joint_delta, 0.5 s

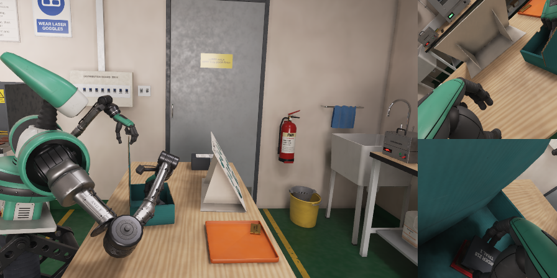R joints 41 45 -22 120 86 -92 -40, 423 -140 54, 0 -1 -100, 2 100 -1, 49, tips 16 15 124, 24 79 126, 7 80 125, -10 43 56, -22 42 51. L joints 57 57 -8 121 84 -100 5, 460 246 224, -1 -1 -100, -79 62 0, 40, tips 16 -19 124, 23 -74 125, 6 -74 125, -10 -41 66, -22 -39 59. Torso joints 169. Base. Camera -70 -1192 546, 57 80 -20, 82 -58 3

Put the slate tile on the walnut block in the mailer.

R479502494495485518483497t500500500i500500500m499500500r500500500l500500500 L500500499500500500500501t500501500i500500500m500500500r500500500l500501500 B500500500
